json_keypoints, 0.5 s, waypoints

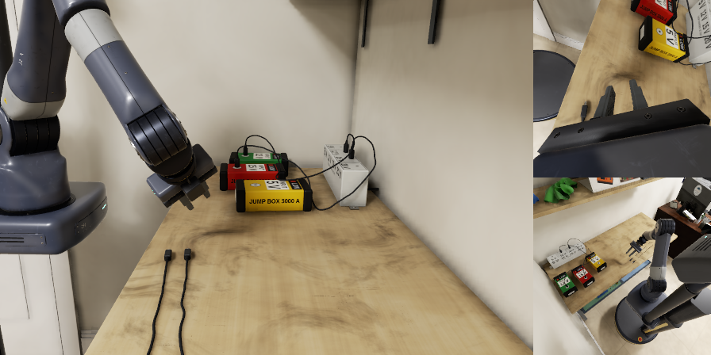R 435 -107 951, 13 72 -68, 78 36 52, 29. Base. Camera 560 -882 1223, 2 96 -28, 100 -1 2
{"arm": {"points": [420.1, -193.3, 1032.2, 416.3, -115.4, 937.8, 454.3, -98.0, 963.3]}, "base": [0.0, 0.0, 0.000]}

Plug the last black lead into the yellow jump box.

{"arm": {"points": [445.1, -287.0, 990.0, 404.8, -208.0, 905.6, 452.9, -199.1, 905.1]}, "base": [-0.1, 0.2, 0.000]}
